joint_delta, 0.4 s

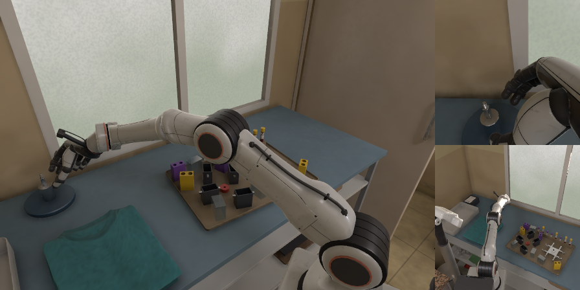R joints 1 55 57 19 19 22, 985 70 108, 37 54 -76, 84 -55 1, 67, tips 22 23 176, 34 111 178, 9 110 177, -14 57 94, -30 55 84. Torso joints 512. Base. Camera 121 467 709, 42 -74 -52, -87 -50 1

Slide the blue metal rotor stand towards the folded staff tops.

R497513498516471506499t500500500i500500500r501500500l500500500 B500500500
